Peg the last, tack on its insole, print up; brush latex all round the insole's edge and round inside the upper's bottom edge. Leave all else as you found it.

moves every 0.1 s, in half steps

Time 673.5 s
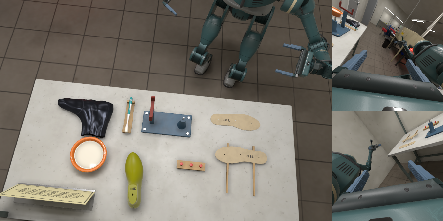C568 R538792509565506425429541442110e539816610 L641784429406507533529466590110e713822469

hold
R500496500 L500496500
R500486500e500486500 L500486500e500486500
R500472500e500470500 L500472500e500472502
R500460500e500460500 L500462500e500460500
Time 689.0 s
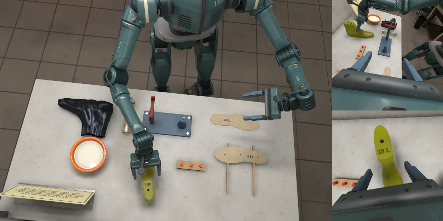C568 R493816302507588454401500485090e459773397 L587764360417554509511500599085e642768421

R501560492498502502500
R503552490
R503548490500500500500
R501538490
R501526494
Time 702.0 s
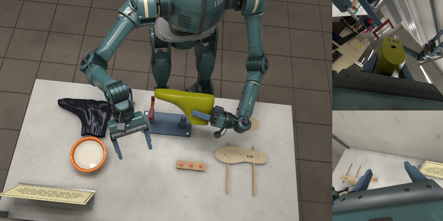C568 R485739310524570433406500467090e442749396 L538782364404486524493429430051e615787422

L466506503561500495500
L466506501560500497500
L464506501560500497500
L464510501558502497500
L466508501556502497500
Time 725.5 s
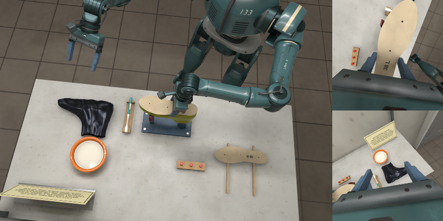C568 R433739392470570436409500543090e462749483 L518781366479598500504501600058e604732357

hold
L500502500
L498504500
L498508500502500498500
L498512500
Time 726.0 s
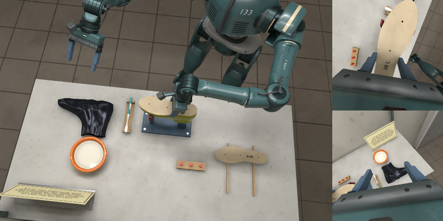C568 R433739392470570436410500543090e462749483 L518783366480598500504500600058e604732357

L500512500
L500510500
L500500500
hold
hold
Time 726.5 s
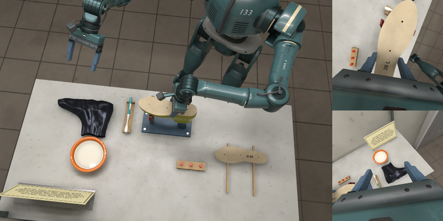C568 R433739391470570436409500543090e462749483 L518783366480598501504500600058e603733357

hold
hold
hold
L502500500
L502500500500498500500
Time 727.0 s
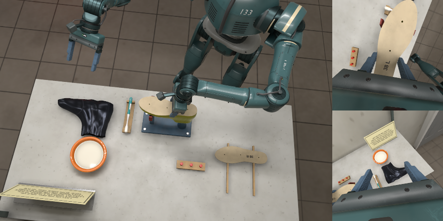C568 R433739392470570436409500543090e462749483 L518783366480598501504500600058e603733357

L502500498
hold
hold
hold
L500500500500500500514
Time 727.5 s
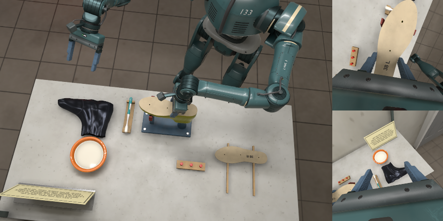C568 R433739392470570436409500543090e462749483 L518783365480598500504500600058e604733357

hold
hold
hold
hold
hold
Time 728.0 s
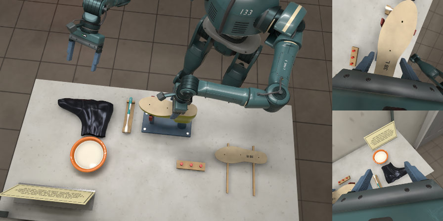C568 R433739391470570436409500543090e462749483 L518783365480598500504500600072e604733357

L500494500
L500482500
L502466498498500500495
L509448493
L518440477500498502495
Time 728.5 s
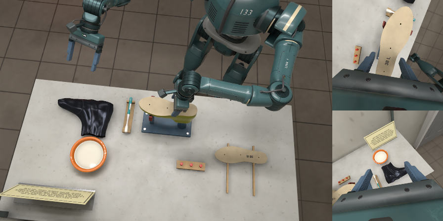C568 R433739392470570436409500543090e462749483 L520774364480598500503501600065e604729357

L530442458501494506495
L539464443501492510495
L544492432499488514495
L544520430499484516495
L542546431500484518495
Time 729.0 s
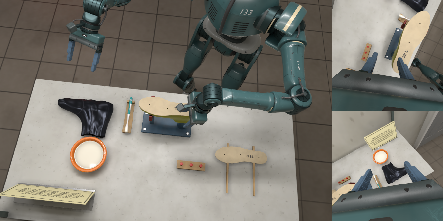C568 R433739392470570436409500542090e462749483 L531771347468595497492501600052e620729353

L538564437500484518495
L533572445498484518495
L530578450496484518495
L528582452496484518495
L528582452496482520495
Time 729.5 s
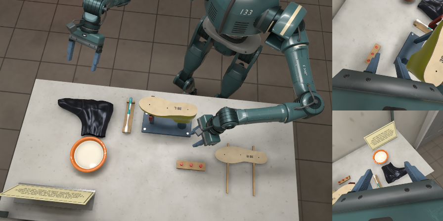C568 R433739392470570436409500543090e462749483 L540792332453588488477501597040e638741353

L528582452496482520495
L526582454494482520495e541536514
L526582452494480520495e531534513
L526580452492480519495e527536514
L526576454492480519496
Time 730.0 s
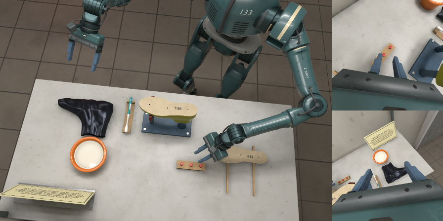C568 R433739391470570436409500543090e462749483 L548815319442577473459501591028e648752357

L523562462492484517500
L517542471495488514500
L510524483497492508500
hold
L500500500498500500500
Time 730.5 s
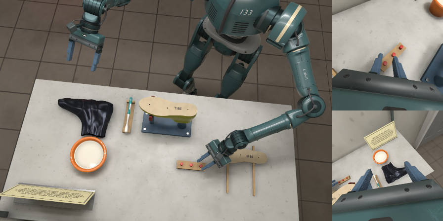C568 R433739391470570436409500543090e462749483 L551823314438571466452500588028e650758359

hold
hold
L502512500
L502524498
L502536498502500500500
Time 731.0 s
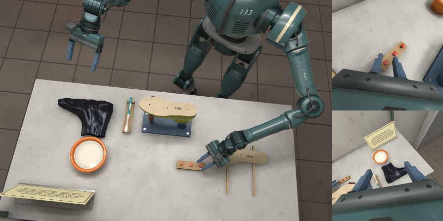C568 R433739392470570436409500543090e462749483 L551827314438571466452500588028e650760360

L502538500
L502530500
L500518500
hold
hold
